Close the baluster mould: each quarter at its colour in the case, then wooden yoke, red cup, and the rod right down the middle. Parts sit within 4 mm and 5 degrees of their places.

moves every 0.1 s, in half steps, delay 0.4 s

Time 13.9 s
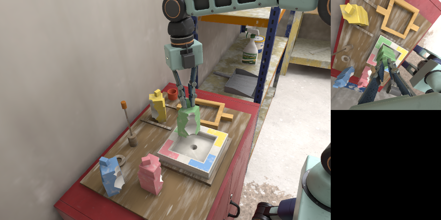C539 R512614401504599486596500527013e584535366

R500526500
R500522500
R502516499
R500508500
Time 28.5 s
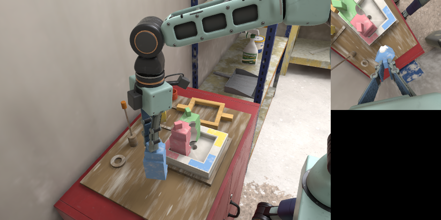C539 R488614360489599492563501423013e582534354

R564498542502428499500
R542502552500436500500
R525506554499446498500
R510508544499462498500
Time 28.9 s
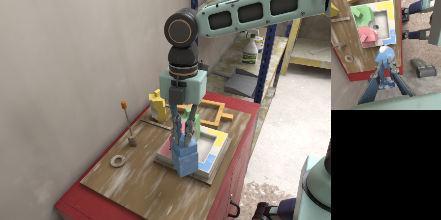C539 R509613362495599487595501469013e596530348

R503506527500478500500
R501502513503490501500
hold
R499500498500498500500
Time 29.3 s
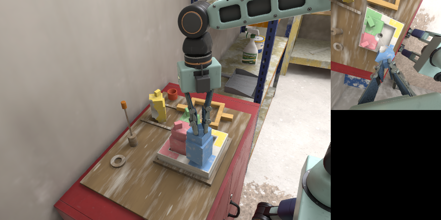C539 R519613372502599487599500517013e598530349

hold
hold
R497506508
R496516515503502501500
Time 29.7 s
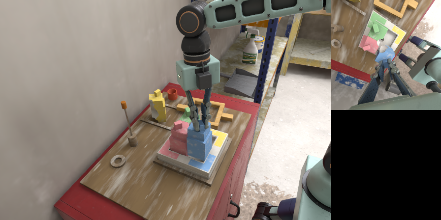C539 R520614376503599488596500527013e596530350

R496520515
R499520509
R500522504
R501524502
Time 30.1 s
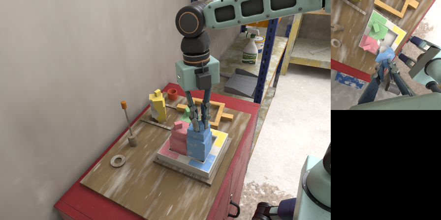C539 R519615376503599487596500528013e596530351

R500522500
R500516500
R500508500
hold
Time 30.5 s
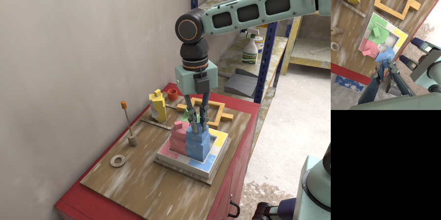C539 R519620379503599488596500527013e594531352

hold
R500504500500500500525
R500502500
hold
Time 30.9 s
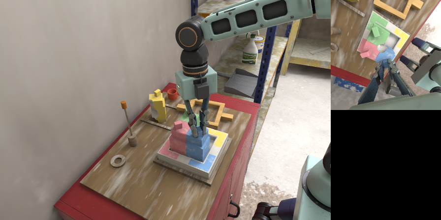C539 R519623379503599489596500527013e594531352

hold
hold
hold
hold
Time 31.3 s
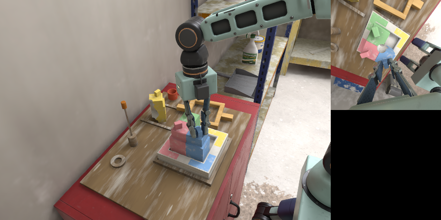C539 R519623379503599489596500527030e594531352

hold
R500492500
R500480500
R498462510500506500500
R493442525502514499500
R483442546503526501500
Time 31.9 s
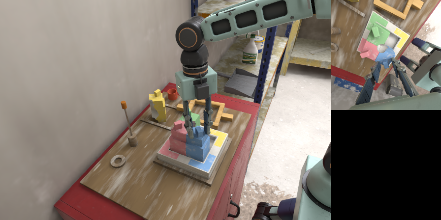C539 R519623379503599489596500527038e594531352

R467466571504536500500
R455492587504542500500
R451510593504542500500
R452518592506542499500
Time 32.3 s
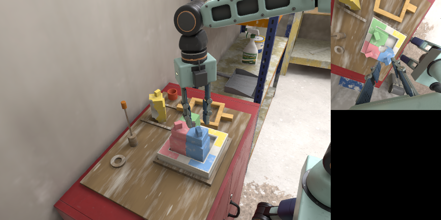C539 R518613382502599489598500520038e594531352

R449522594506542499500
R447524590506540499500
R448524592506542499500
R447522590506542499500
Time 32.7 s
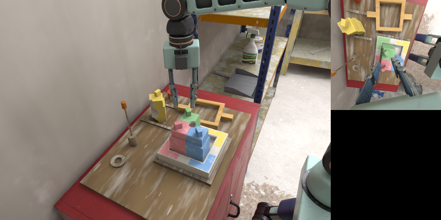C539 R508612401499600492599500489038e586534361

R451524588506540498500
R454524581506536498500
R460522569504532500500
R471518549504524500500
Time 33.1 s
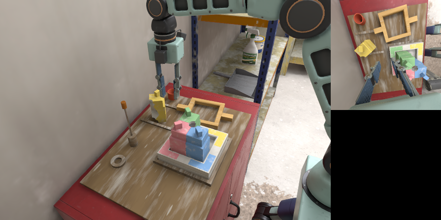C539 R497616421499600496591499458038e572542373

R483514531503514501500
R491508515503506501500
R497504508
hold
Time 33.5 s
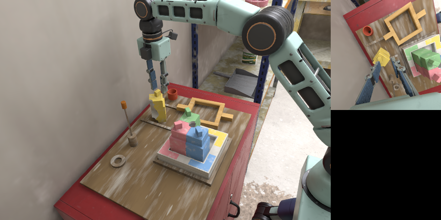C539 R487621437500600499577500436038e558555384

R500500500500500500500
hold
hold
R500514500
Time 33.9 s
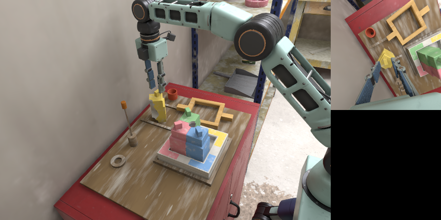C539 R485623440500600500574500433038e555560387

R499530498500502500500
R499530498
R500520500
R500510500
R500504500
hold
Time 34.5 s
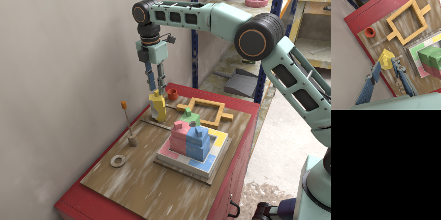C539 R485626440500600500573500432038e555560387

hold
R500500500500500500461
hold
hold
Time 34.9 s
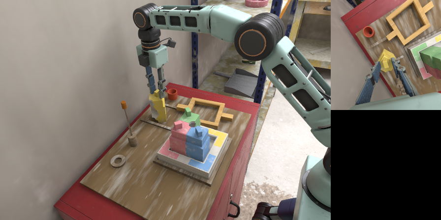C539 R485629440500600500573500432038e555560387

hold
hold
hold
hold
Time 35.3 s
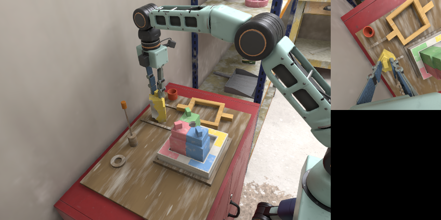C539 R485629440500600500573500432024e555560387

hold
R500496500
R502486499
R508472499
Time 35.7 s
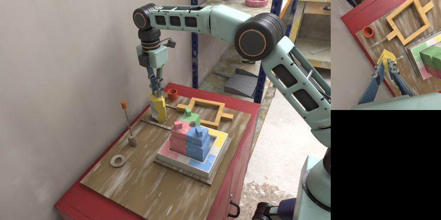C539 R485629440500600500573500432013e555560387

R527452491501504502500
R546438480500510500500
R567436469500514500500
R577448462500516500500
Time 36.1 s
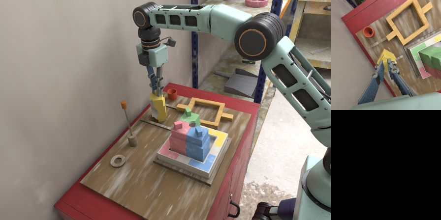C539 R486627440500600500573500432013e555560387

R586462457499516498500
R589474453499516498500
R590486451499518498500
R590492451499518498500
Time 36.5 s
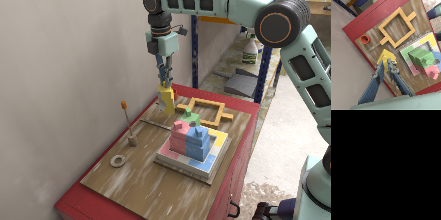C539 R497615435499600501568501426013e564550381

R588496451499518498500
R586500448499518498500
R581504439499520498500
R569504431499522498500
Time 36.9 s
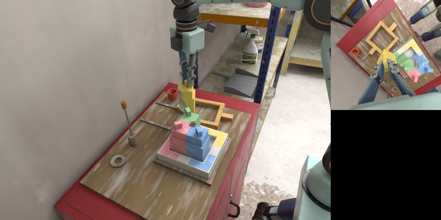C539 R517610425499600501557502418013e581537368

R536506426497522499500
R500508424497522499500
R472510434498518496500
R459510450499514498500
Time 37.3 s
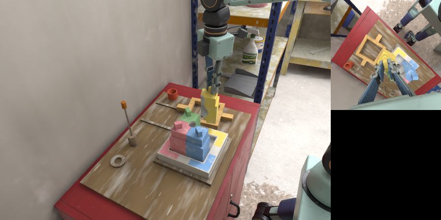C539 R535611413499600502544502410013e597531354

R463508470498510501500
R478506483
R488502492
hold
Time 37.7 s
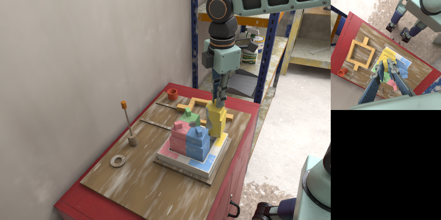C539 R535613397500600501531501405013e604530346

hold
hold
R491508499500502500500
R484516498
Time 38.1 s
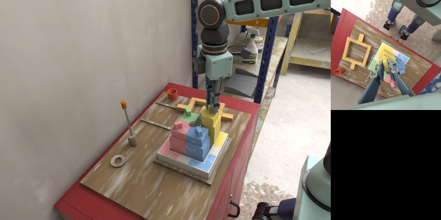C539 R530614394500600500527500404013e602530347

R483520496
R492520497
R497522499
R500524500
R500522500
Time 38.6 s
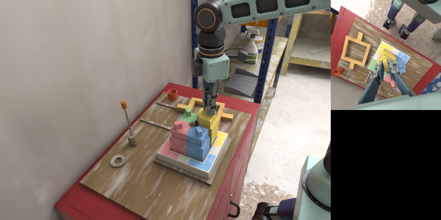C539 R528616394500600500527500404013e601530348

R500518500
hold
R500502500
hold
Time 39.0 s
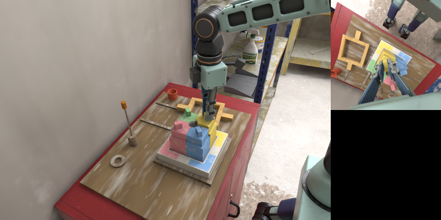C539 R527622394500600500527500404013e599530349

hold
R500502500500500500536
hold
hold
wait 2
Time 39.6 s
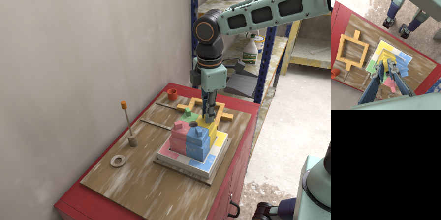C539 R527623394500600500527500404013e599530349

hold
R500498500
hold
R507496501500502500500
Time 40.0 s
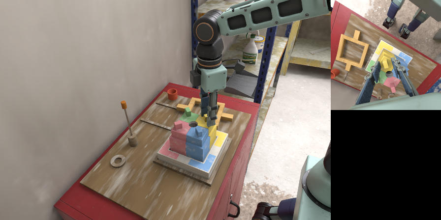C539 R527623394500600500527500404046e599530349

R519494505
R543498510500508500500
R570510520500516500500
R577526537499524503500
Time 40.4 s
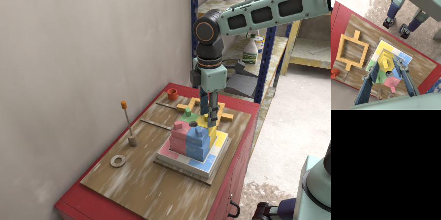C539 R527623394500600500527500404049e599530349

R565542555499532503500
R546550567500536500500
R530554576500536500500
R523554579501536502500
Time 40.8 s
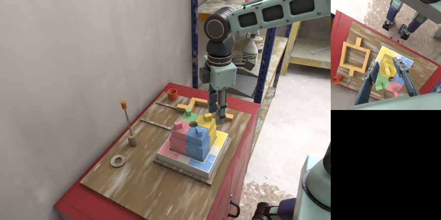C539 R536624396500600500520500402049e604530346

R517556580503536501500
R514556574503534501500
R510550563503528501500
R510540548503522501500
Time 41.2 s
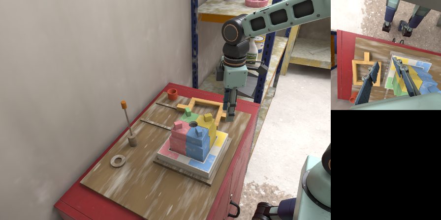C539 R547634410498600499494499400049e602530350

R506528528503514501500
R501516513
R500508504
hold
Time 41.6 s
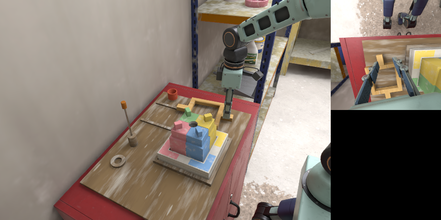C539 R551646426497600500470499405049e593532362

hold
hold
R499516498
R499530498501500502500
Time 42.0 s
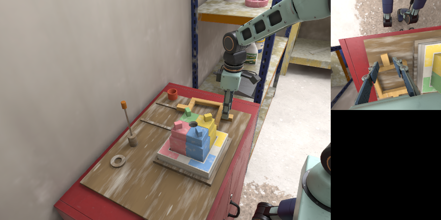C539 R551650431496600502464500407049e591534366

R500530500
R502522499
R500512500
hold
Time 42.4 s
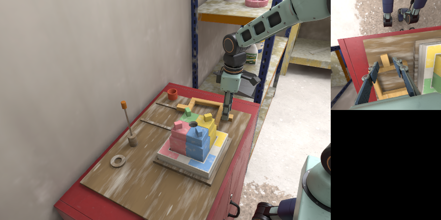C539 R551653430496600502464500407049e591534366

hold
hold
R500500500500500500462
hold
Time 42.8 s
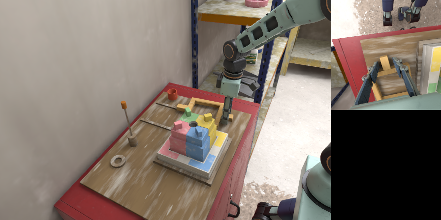C539 R551656430496600502464500407049e589535368

hold
hold
hold
hold
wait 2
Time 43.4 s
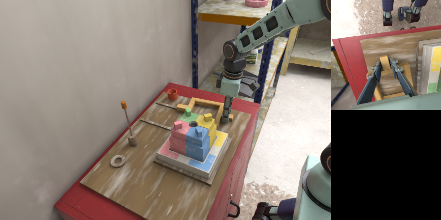C539 R551657430496600502464500407024e589535368

R500492500
R500476500
R494450502500496500500
R485422506500490500500
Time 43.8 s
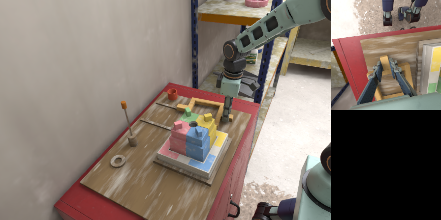C539 R551657430495600502464500407024e589535368

R475406508500484500500
R467400510500476500500
R459398511500468500500
R456400508500462500500
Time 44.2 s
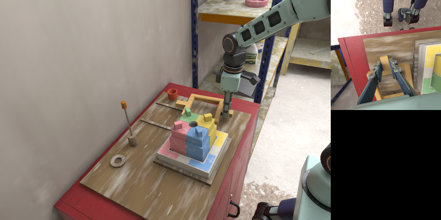C539 R550649431496600502466500406023e591534366

R455406496500452500500
R455418480500440500500
R457440466500432500500
R463468455500428500500
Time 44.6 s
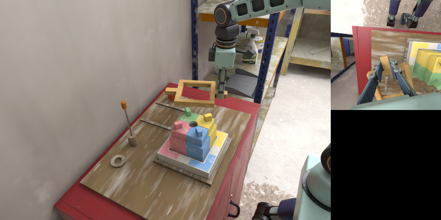C539 R543626433496600501486500401023e593533363

R470492445500426500500
R474506439500428500500
R477512442500434500500
R481514451500442500500
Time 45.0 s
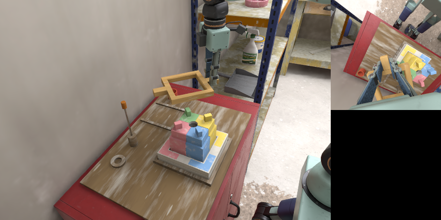C539 R533611427498600500533500406023e592533362

R486512462500456500500
R492510475498472501500
R496508486498486501500
R498502496
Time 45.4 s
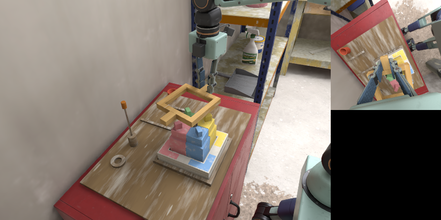C539 R528612415499600500576500435023e593532358

hold
hold
hold
R500510500
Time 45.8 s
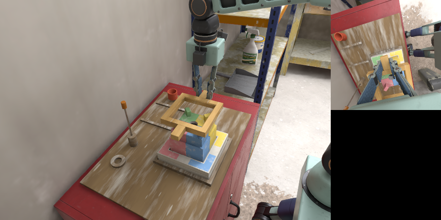C539 R526614410499600499587500451023e594531356

R502522499500498500500
R502534499
R499538498
R500538500
R500532500
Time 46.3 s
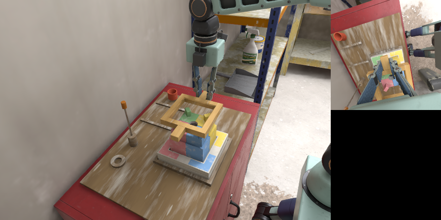C539 R526616410499600499587500451023e594531356

R502532499
R500532500
R502528499
R500518500
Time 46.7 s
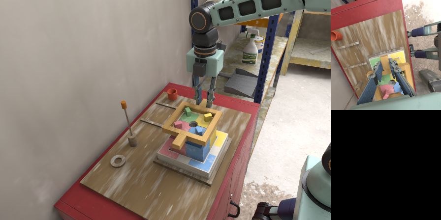C539 R527624410500600500587500451023e593532357

R500508500
R500502500
hold
hold
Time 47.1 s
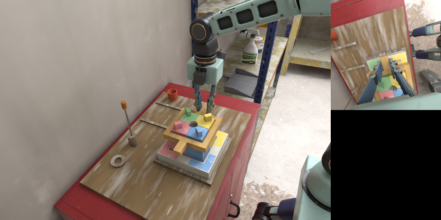C539 R527631410500600500587500451023e591532358

R500502500500500500540
R500500500500500500540
R500500500500500500540
R500500500500500500537
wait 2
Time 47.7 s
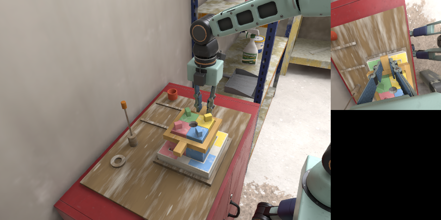C539 R527631410499600500587500451024e591532359

hold
hold
hold
R500498500
